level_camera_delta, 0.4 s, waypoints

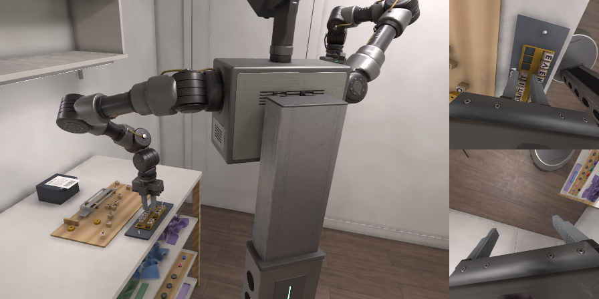R 482 251 1386, 0 100 0, -96 0 -30, 110. L -269 697 1020, 0 100 0, 97 0 -24, 24. Base. Camera 742, 2 39 92, 100 -4 0

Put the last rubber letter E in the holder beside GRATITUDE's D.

R500500500 L443478508500446500495 B500500500
